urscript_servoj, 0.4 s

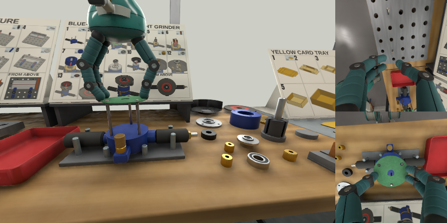R joints 128 37 -82 98 108 -85 -1, 425 47 123, -3 1 -100, 1 100 1, 59, tips 0 -37 145, 12 39 146, -12 39 146. L joints 110 118 -71 113 -68 98 13, 372 452 195, 0 0 -100, 98 -18 0, 19, tips 0 19 145, 12 -18 146, -12 -18 147. Torso joints 395. Base. Head -6 16. Camera 190 -10 148, 96 -10 -27, -11 -99 0
servoj([2.2413, 0.6392, -1.4243, 1.7074, 1.8771, -1.4835, -0.0207]) # right
rq_move(136) # right
set_thumb([0.000, -0.037, 0.145]) # right
set_index([0.012, 0.039, 0.146]) # right
set_middle([-0.012, 0.039, 0.146]) # right
servoj([1.9238, 2.0582, -1.2336, 1.9734, -1.1945, 1.7107, 0.2247]) # left
rq_move(216) # left
set_thumb([0.000, 0.019, 0.145]) # left
set_index([0.012, -0.018, 0.146]) # left
set_middle([-0.012, -0.018, 0.147]) # left
set_torso([0.395])
set_base([0.000, 0.000, 0.0000])
set_head([-0.1072, 0.2760])

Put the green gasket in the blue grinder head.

servoj([2.2013, 0.6288, -1.4455, 1.7228, 1.8307, -1.4498, -0.0076]) # right
rq_move(166) # right
set_thumb([0.000, -0.026, 0.143]) # right
set_index([0.012, 0.032, 0.145]) # right
set_middle([-0.012, 0.032, 0.145]) # right
set_thumb([0.000, 0.020, 0.145]) # left
set_index([0.012, -0.019, 0.146]) # left
